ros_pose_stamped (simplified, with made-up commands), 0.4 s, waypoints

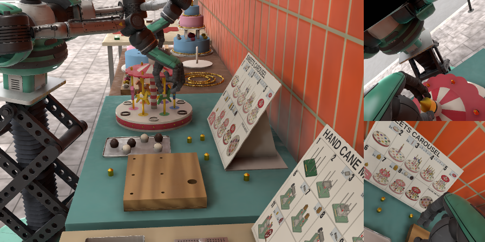R 570 -176 189, 0 0 -100, 98 19 0, 21, tips 13 20 124, 21 55 126, 7 57 125, -10 40 66, -22 39 59. L 430 138 227, -1 1 -100, 96 28 -1, 19, tips 15 -29 124, 24 -64 125, 6 -62 125, -10 -43 56, -22 -41 51. Base. Camera 858 -1389 573, -19 91 -37, 98 20 -1
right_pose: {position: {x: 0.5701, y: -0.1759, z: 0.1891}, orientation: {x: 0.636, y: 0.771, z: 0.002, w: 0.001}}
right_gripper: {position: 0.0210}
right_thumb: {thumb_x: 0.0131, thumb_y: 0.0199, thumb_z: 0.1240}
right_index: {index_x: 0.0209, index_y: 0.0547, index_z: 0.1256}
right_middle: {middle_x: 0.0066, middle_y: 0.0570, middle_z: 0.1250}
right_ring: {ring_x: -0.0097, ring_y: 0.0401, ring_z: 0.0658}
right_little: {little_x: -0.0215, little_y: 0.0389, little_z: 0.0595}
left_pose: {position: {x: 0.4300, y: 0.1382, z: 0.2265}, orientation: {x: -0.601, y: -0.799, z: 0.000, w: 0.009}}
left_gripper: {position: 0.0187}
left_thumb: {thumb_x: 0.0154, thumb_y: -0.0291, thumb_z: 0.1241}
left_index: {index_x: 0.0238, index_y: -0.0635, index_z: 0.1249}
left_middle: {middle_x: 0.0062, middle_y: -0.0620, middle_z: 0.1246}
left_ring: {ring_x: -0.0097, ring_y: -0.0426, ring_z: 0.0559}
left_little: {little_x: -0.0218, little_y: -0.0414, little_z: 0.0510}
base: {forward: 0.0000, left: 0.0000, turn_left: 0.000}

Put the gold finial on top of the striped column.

right_pose: {position: {x: 0.5699, y: -0.1762, z: 0.1896}, orientation: {x: 0.636, y: 0.771, z: 0.002, w: 0.001}}
right_gripper: {position: 0.0209}
right_thumb: {thumb_x: 0.0130, thumb_y: 0.0197, thumb_z: 0.1240}
right_index: {index_x: 0.0209, index_y: 0.0546, index_z: 0.1256}
right_middle: {middle_x: 0.0066, middle_y: 0.0571, middle_z: 0.1247}
right_ring: {ring_x: -0.0099, ring_y: 0.0402, ring_z: 0.0657}
right_little: {little_x: -0.0210, little_y: 0.0390, little_z: 0.0598}
left_pose: {position: {x: 0.4284, y: 0.1392, z: 0.2262}, orientation: {x: -0.839, y: -0.543, z: 0.005, w: 0.008}}
left_gripper: {position: 0.0027}
left_thumb: {thumb_x: 0.0177, thumb_y: -0.0557, thumb_z: 0.1140}
left_index: {index_x: 0.0211, index_y: -0.0488, index_z: 0.1197}
left_middle: {middle_x: 0.0060, middle_y: -0.0516, middle_z: 0.1203}
left_ring: {ring_x: -0.0098, ring_y: -0.0427, ring_z: 0.0557}
left_little: {little_x: -0.0211, little_y: -0.0406, little_z: 0.0517}
base: {forward: -0.0002, left: -0.0003, turn_left: -0.001}
